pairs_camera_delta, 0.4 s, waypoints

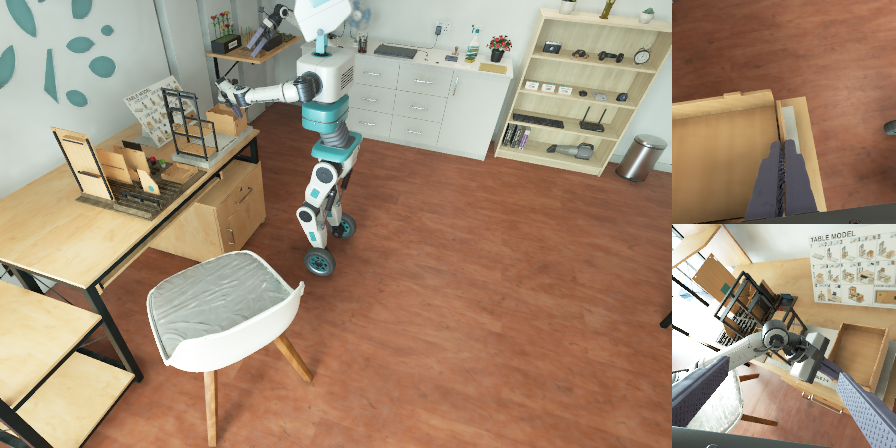R -448 -921 2035, -62 79 5, -7 -11 99, 128. L -568 -639 2259, 12 39 91, 95 23 -22, 4. Base. Camera 1840, 4 -77 -64

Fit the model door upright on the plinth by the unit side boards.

R: position x=+0 y=+0 z=+0 | L: position x=+0 y=+0 z=+0 rotation rx=-0.1 ry=-0.3 rz=+0.3 grip=+10 | base forward=+0 left=+0 turn_left=+0.0
